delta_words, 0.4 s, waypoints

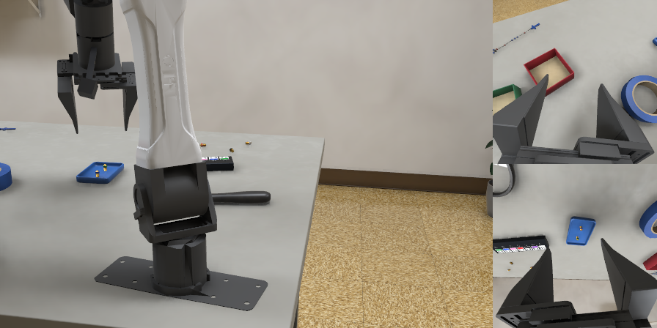R -235 235 940, -8 95 30, -96 0 -26, 75. L -602 227 1053, 51 57 64, 71 14 -69, 75. Camera 1167, 0 30 95, 100 -1 0

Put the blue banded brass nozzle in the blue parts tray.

R right 2 up 2 near 4 tipnear 1 L right 0
